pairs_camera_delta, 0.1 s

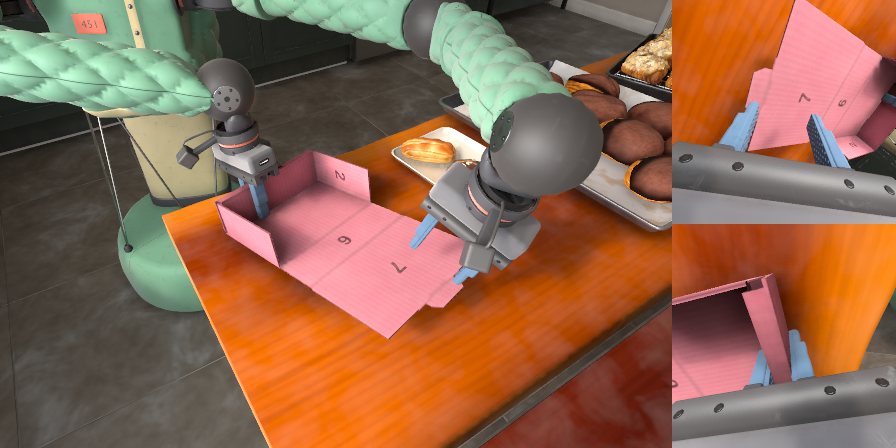R -133 -27 768, 14 80 58, -70 -33 63, 14. L 131 41 557, -24 52 82, -75 -63 18, 58. Base. Camera 1270, -1 -73 -68

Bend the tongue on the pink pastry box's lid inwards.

R: position x=+0 y=+1 z=+1 rotation rx=-0.3 ry=-0.2 rz=+0.2 grip=-7 | L: position x=+5 y=+31 z=+5 rotation rx=-1.6 ry=+3.6 rz=+5.0 grip=-3
